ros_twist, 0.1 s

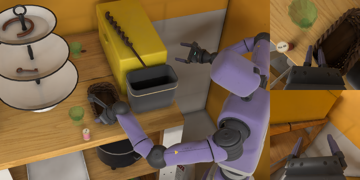R 427 -352 54, 98 -5 -19, 6 -84 53, 68. L 563 176 42, 64 -10 -76, -10 -99 5, 14. Camera 3 955 1200, 31 -62 -72, -89 -46 1

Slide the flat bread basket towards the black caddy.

right_twist: {linear: {x: 0.000, y: 0.000, z: 0.000}, angular: {x: 0.00, y: 0.00, z: 0.00}}
right_gripper: {position: 0.068}
left_twist: {linear: {x: -0.080, y: 0.047, z: -0.007}, angular: {x: -0.07, y: 0.08, z: -0.01}}
left_gripper: {position: 0.000}
